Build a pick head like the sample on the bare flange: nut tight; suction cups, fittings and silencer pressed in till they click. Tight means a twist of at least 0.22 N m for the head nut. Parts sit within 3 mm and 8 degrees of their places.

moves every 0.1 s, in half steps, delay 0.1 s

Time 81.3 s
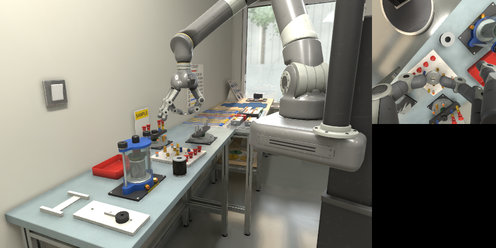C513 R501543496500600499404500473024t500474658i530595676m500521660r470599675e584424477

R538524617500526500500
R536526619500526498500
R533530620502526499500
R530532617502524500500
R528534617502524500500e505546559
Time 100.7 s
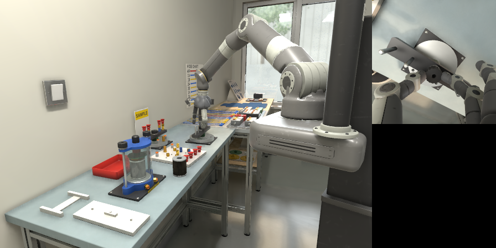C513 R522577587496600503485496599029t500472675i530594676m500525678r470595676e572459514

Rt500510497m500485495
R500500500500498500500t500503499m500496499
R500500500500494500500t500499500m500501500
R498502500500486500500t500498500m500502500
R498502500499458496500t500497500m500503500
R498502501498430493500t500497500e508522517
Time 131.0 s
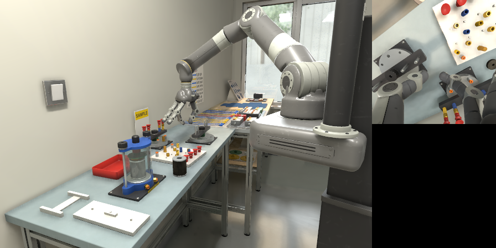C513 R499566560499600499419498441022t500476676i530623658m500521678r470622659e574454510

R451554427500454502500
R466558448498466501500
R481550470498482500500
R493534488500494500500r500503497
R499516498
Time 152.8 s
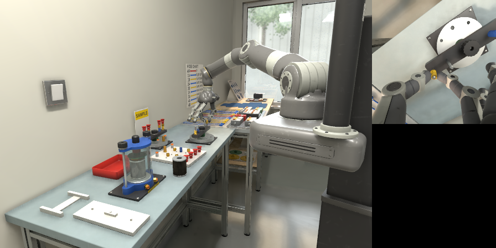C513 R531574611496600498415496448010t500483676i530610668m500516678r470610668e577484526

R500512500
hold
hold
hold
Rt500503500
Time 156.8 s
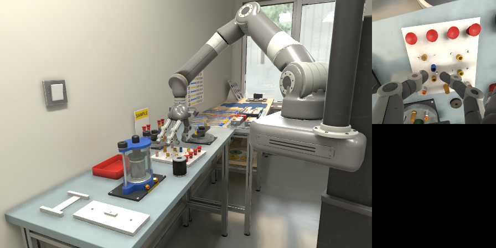C513 R493581528499600498439498421023t500476676i530624657m500522679r470625657e568451507

hold
hold
R500508500
R500520500
R500530502
R501534502
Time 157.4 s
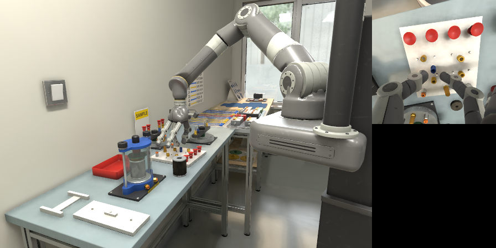C513 R493584528499600498439498421023t500476676i530624657m500522679r470625657e568452507

R502528500
R500520500
R500510500
R500504500
hold
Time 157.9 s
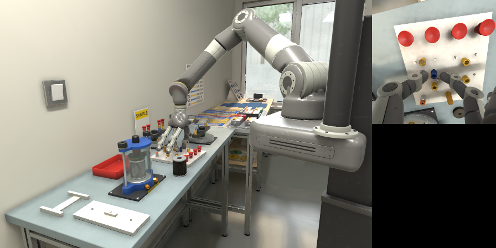C513 R493590528499600498439498421023t500476676i530624657m500522679r470625657e566456509

hold
Rt500505500m500494499
hold
Rm500494500
Rt500505500m500495500
Rt500505500m500495500
Rt500501500m500498499
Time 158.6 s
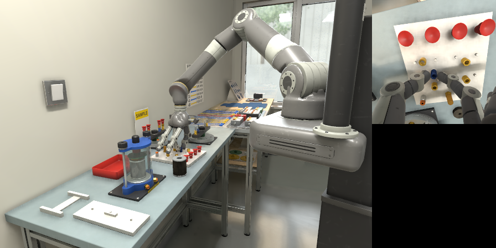C513 R493590528499600498439498421013t500481676i530624657m500516678r470625657e566456509

Rt500502499i500497503m500495498r500496503
Ri500494505r500493506
R500496500t500504499i500493506m500494498r500493506
R500480500i500492506r500494505
R503458505i500493506r500493505
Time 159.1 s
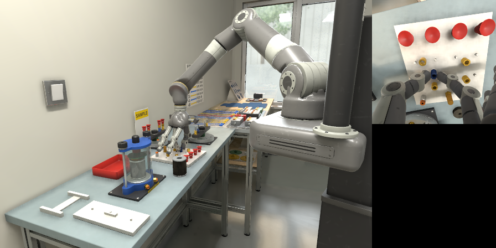C513 R493590528499600498439498421011t500481676i530619661m500516678r470619662e566456509

R511436521500504500500
R522422543500508500500i500496503r500495503e542472490
R533424571498514500500i500502498e547480495
R543432591498518500500e541488500
R546444601498518500500i500501499
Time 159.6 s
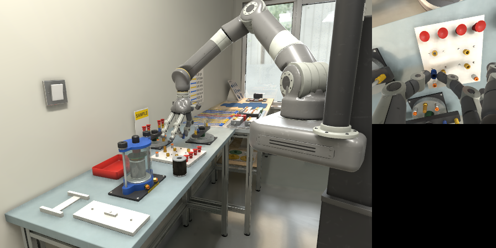C513 R497573537498600499434498425011t500482676i530612667m500516678r470611667e574449506

R550454604500520500500i500497502
R553464609500520500500
R552470610500520498500
R552478612500522498500
R552484610500522500500
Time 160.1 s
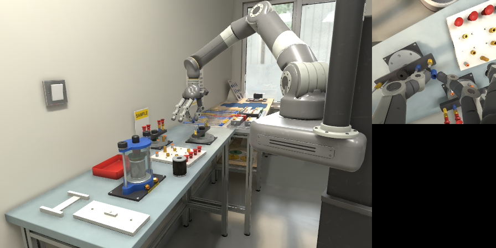C513 R511560566498600498421497438011t500482676i530612667m500516678r470610667e581451509

R554492611502520500500e506548534
R551502606502518499500e499556535
R543514590502516499500
R530524568502514500500
R519528540
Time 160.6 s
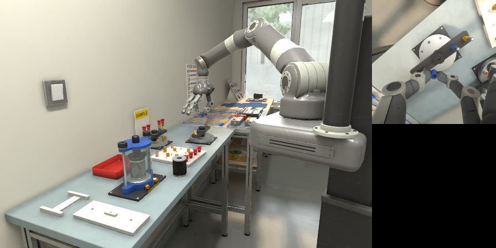C513 R525559595497600498411497454011t500482676i530612667m500516678r470610667e581464518

R508524518502504499500
R501512504
hold
hold
hold
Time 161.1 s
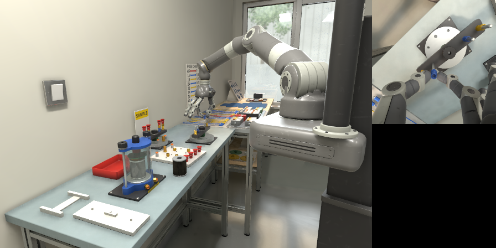C513 R527564601498600499409498458011t500482676i530612667m500516678r470610667e580470521

R500508500
R500518500
R500528500
R500532500
R500540500
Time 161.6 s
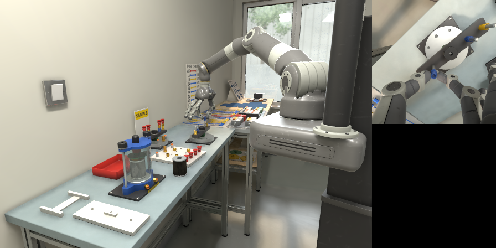C513 R527567601498600499409498458011t500482676i530612667m500516678r470610667e580471521

R500544500
R500538500
R500524500
R500512500
hold
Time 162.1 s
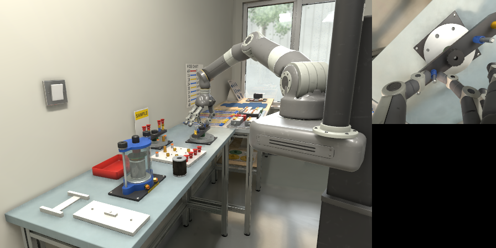C513 R527577601498600499409498458011t500482676i530612667m500516678r470610667e580476523

hold
hold
Rt500503499i500499501m500496499
Rt500501500i500499500m500499500
Rt500499500i500500499m500501500
Rt500498500i500501499m500502500
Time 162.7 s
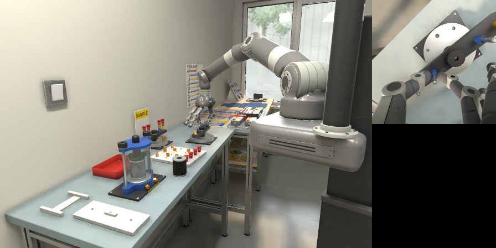C513 R527578601498600499409498458011t500482676i530611667m500516678r470610667e580476523

Rt500496500m500503500
Rt500495500m500504500
Rt500495500i500506496m500505500r500507495
Ri500509493r500510493
Ri500509493r500510493
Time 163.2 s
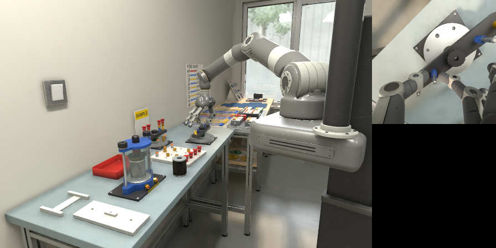C513 R527578601498600499409498458021t500477676i530613666m500521679r470612667e580476523

Ri500507494r500508494
R500496500m500500499
R500480500i500503498r500503498
R500460498
R497446495500502500500
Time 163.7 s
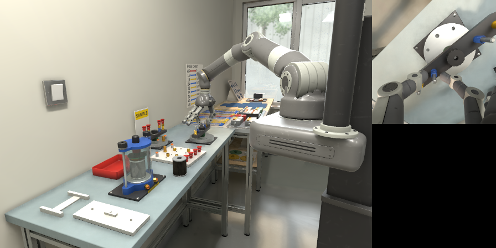C513 R527576601498600499409498458024t500475676i530624657m500522678r470624657e580475523

R493442488500506500500r500501499
R480450466500516500500e505456481
R465462437500528500500e505444472
R450476413500538500500e497438464
R440488398498544500500
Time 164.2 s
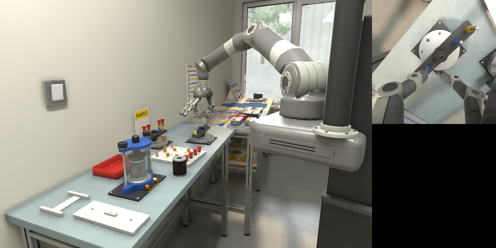C513 R524564596498600500406498466024t500475676i530625657m500522678r470623659e581464518

R437498391498548500500
R439506391500548500500
R439512391500548502500
R439514393498548501500
R439518393498548501500e463474468
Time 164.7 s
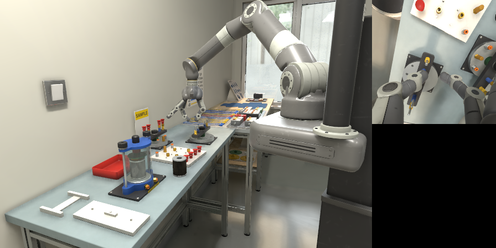C513 R506563564498600502401497513024t500475676i530625657m500522678r470623659e574448506

R439522393498548500500e460480469
R439526393498548500500
R438532395500546502500
R440536396500546502500
R444540403500544500500
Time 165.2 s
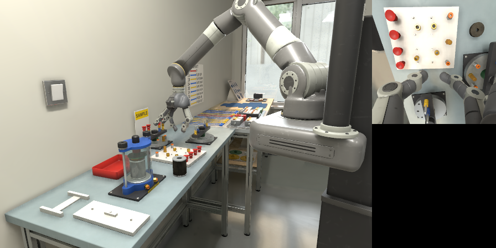C513 R489570535498600502417498556024t500475676i530625657m500522678r470623659e562443496

R453544418500536500500
R465546435500528502500
R479538462500518502500
R490528483500508502500
R495514495
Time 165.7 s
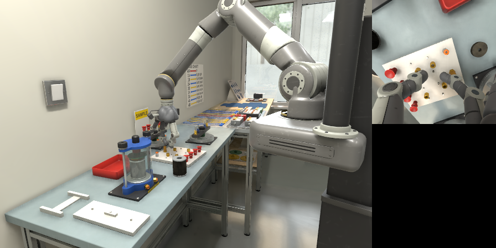C513 R478581515499600502439497579024t500475676i530625657m500522678r470623659e548445490

R500504498500500500500
hold
hold
R502510500
R502524500
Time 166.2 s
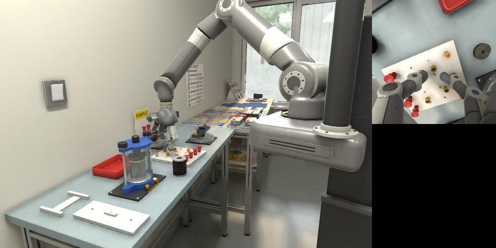C513 R478583514499600502439497580024t500475676i530625657m500522678r470623659e547446490

R500532500
R500534500e492520515
R500526498
R500518500
R500508500
